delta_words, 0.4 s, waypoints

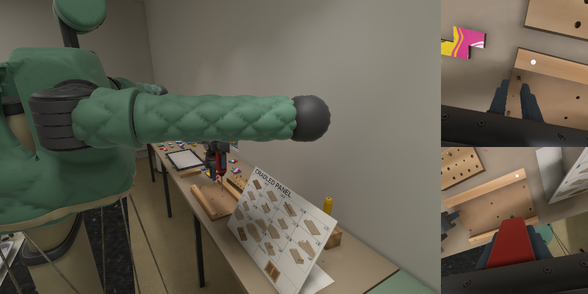R -11 467 995, -1 100 -1, 33 0 -94, 42. L -65 659 1219, 0 100 0, 45 0 -89, 22. Base. Camera 1515, -1 36 93, 100 3 0

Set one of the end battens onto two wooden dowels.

R left 1 up 1 close 10 L left 126 up 7 away 92 tipaway 0 open 29 B500500500
